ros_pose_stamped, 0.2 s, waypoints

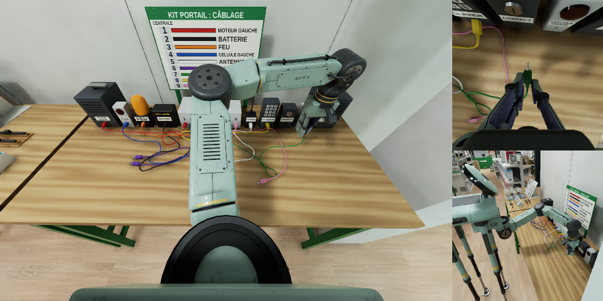R 678 -310 94, 8 1 -100, 7 -100 0, 14. Base. Head 0 50. Camera 233 0 505, 64 0 -77, 0 -100 0
pose: {position: {x: 0.6779, y: -0.3101, z: 0.0936}, orientation: {x: -0.999, y: -0.035, z: -0.039, w: 0.003}}
gripper: {position: 0.0137}
base: {forward: 0.0000, left: 0.0000, turn_left: 0.000}
head: {pan: 0.001, tilt: 0.878}

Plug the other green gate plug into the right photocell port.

pose: {position: {x: 0.7079, y: -0.3401, z: 0.0736}, orientation: {x: -0.998, y: -0.054, z: -0.044, w: 0.001}}
gripper: {position: 0.0000}
base: {forward: -0.0007, left: 0.0002, turn_left: 0.000}
head: {pan: -0.004, tilt: 0.875}
